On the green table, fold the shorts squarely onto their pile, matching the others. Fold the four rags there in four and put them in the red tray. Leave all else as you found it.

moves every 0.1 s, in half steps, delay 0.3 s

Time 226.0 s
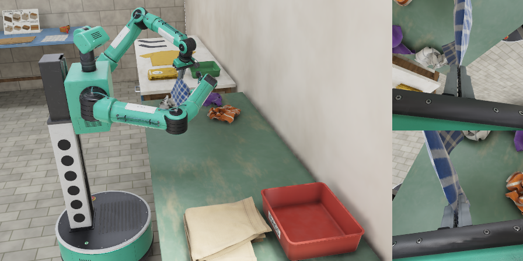C527 R490702733465576554581496559004e472675619 L474676748484595528419504441003e419600799

R520482448474506477500 L505514470473506477500e491510539
R521482444474506479500 L510516465473508477500e496514534
R519480442474508479500 L513516461474508477500
R519478440474508477500 L515516457474508477500
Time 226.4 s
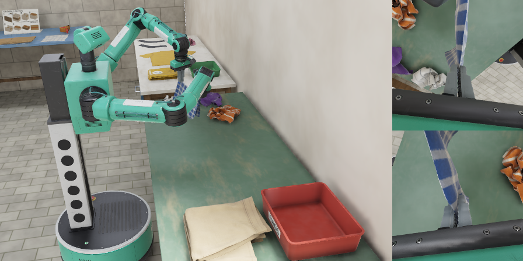C527 R495700722480590539582493557004e471664616 L475680743501600509418507443003e415601807

R519476438473506477500 L515516455474508479500
R519476442476506479500 L515514459476506481500
R516480451480506484500 L514512463480504484500e507514509
R510484463485504488500 L511508471484504486500e505508505
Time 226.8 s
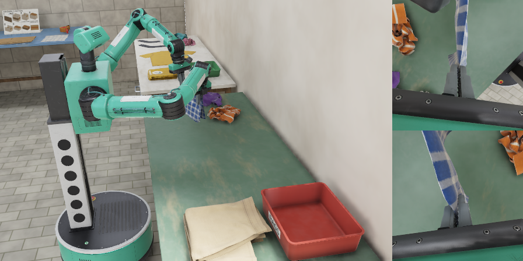C527 R499696711495597525583491554004e468655612 L478683735516599493417509446003e415604813

R505488474489502491500 L506504481489504491500
R502494486 L501502492495502495500
L498500498
hold
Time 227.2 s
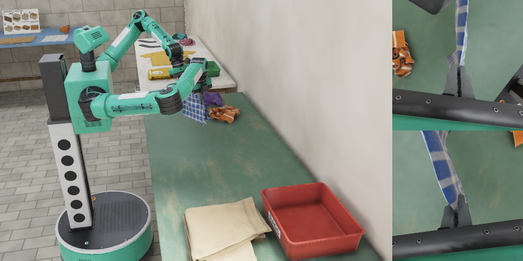C527 R502693702506599511584489553004e466650609 L481685728526594479416511447003e416606814

hold
hold
hold
hold
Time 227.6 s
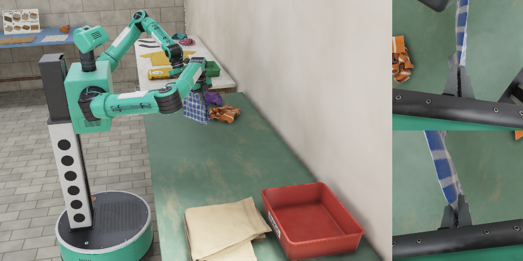C527 R502693701507599510584489553004e466650609 L481686727526594477416511447003e416606815

hold
hold
hold
hold
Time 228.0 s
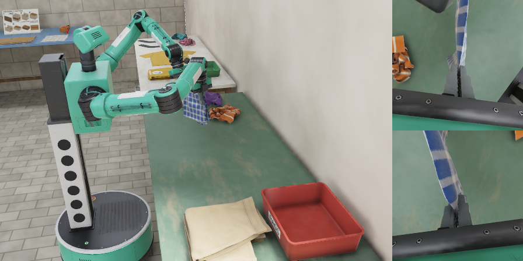C527 R502692701507599510584488553004e466650609 L481686727526594477416511447003e416606815

hold
hold
hold
hold
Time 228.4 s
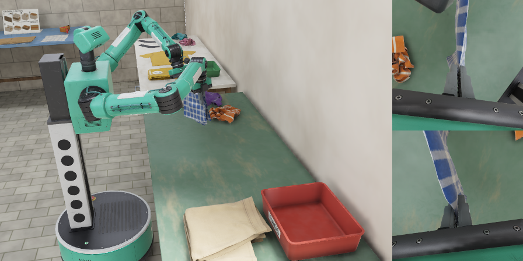C527 R502692701507599510584488553004e466650609 L481686728526594477416511447003e416606814

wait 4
R500496500500504498500 L508498503500504498500
R504494500500510498500 L521496508500510498500
R510492499502514498500 L537496514500516498500
R516492500504518498500 L548496518502520496500
R524490499504524496500 L562494519502524496500e530538505
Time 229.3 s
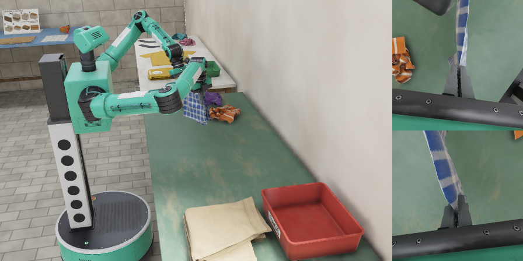C527 R503692701508599510586488550004e466650609 L483685728526594477414512450003e417608815

R532488500504528496500 L570492520502528496500e532540500
R540488501504530496500 L574492521503530494500
R544490503505530495500 L574492519503528494500
R548490506505526495500e506490521 L576492519501526494500
